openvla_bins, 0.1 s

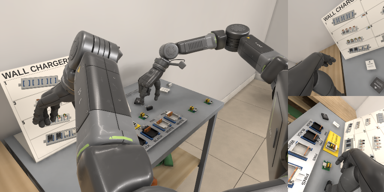R 23 18 925, -3 88 47, -79 27 -55, 38, tips 15 10 125, 15 83 125, 6 44 74, -10 41 65, -22 40 58. L -183 70 522, -3 88 48, 91 22 -36, 96, tips 15 12 123, 21 -106 124, 4 -106 125, -13 -107 122, -28 -104 102. Base. Camera 525, 3 -88 -48

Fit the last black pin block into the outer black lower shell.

128 128 134 128 129 128 102 128 128 128 128 128 128 128 128 128 128 128 128 128 128 128 128 128 128 128 128 128 255 128 128 128 128 128 128 128 128 128 128 128 128 128 128 128 128 128 128
